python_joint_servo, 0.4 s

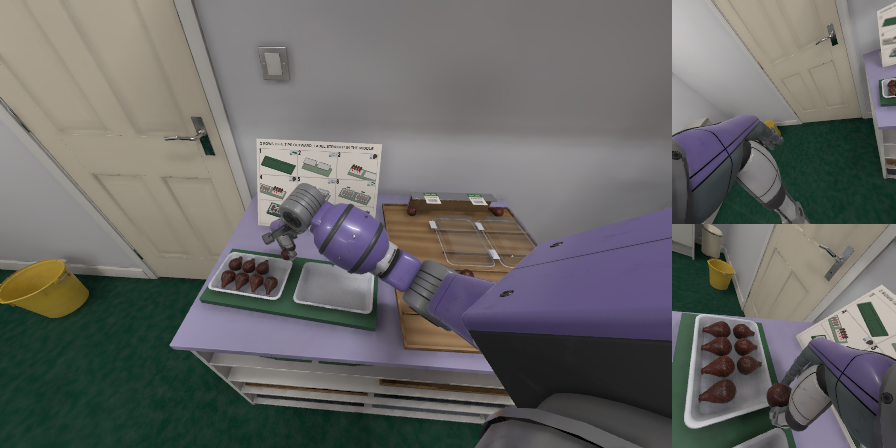R joints 51 26 -27 98 23 -83 24, 552 -171 881, -8 -1 -100, 99 7 -8, 18, tips 15 24 124, 15 70 125, 6 44 63, -10 42 56. L joints 24 68 50 114 78 -109 7, 349 471 1181, 0 0 -100, -100 0 0, 96, tips 15 12 123, 21 -106 124, 4 -106 125, -13 -107 122. Torso joints 465. Base. Head -34 42. Camera 139 -47 1359, 61 -42 -68, -56 -83 0
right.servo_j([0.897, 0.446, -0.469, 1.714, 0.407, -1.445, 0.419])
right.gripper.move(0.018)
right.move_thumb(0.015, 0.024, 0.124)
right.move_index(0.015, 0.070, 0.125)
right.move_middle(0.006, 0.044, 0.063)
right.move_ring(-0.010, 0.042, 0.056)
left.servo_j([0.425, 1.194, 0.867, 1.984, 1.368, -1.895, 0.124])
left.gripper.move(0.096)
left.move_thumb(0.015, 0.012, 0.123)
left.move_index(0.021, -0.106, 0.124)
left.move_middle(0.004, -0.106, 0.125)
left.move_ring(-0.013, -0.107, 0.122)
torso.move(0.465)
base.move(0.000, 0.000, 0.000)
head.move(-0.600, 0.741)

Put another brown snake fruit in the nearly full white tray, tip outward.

right.servo_j([0.939, 0.345, -0.521, 1.656, 0.306, -1.461, 0.498])
right.gripper.move(0.003)
right.move_thumb(0.016, 0.034, 0.122)
right.move_index(0.016, 0.059, 0.123)
right.move_middle(0.006, 0.044, 0.064)
left.servo_j([0.425, 1.193, 0.868, 1.984, 1.369, -1.895, 0.124])
head.move(-0.598, 0.741)
